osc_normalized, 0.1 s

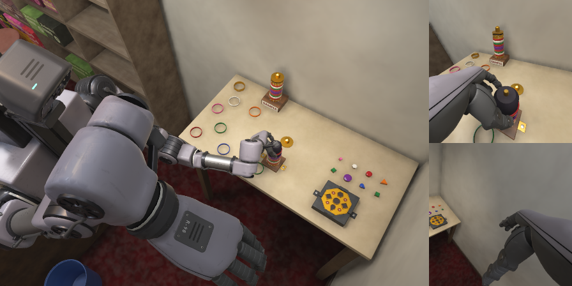R 602 -143 764, 0 0 -100, 100 0 0, 96, tips 15 -12 123, 26 105 124, 5 106 125, -16 106 122, -40 102 103. L 586 413 117, 47 15 -87, 44 -89 8, 37, tips 15 -10 125, 23 -78 125, 5 -45 63, -12 -43 55, -28 -40 51. Base. Camera 674 -231 1222, -25 46 -85, 94 34 -9

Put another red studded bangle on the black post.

[0.000, 0.000, 0.000, 0.000, 0.000, 0.000, -1.00, 0.000, 0.000, 0.000, 0.000, 0.000, 0.000, 0.000, 0.000, 0.000, 0.000, 0.000, 0.000, 0.000, 0.000, 0.000, -0.002, -0.002, -0.026, 0.000, 0.000, 0.000, 0.55, 0.000, 0.000, 0.000, 0.000, 0.000, 0.000, 0.000, 0.000, 0.000, 0.000, 0.000, 0.000, 0.000, 0.000, 0.000, 0.000, 0.000, 0.000]
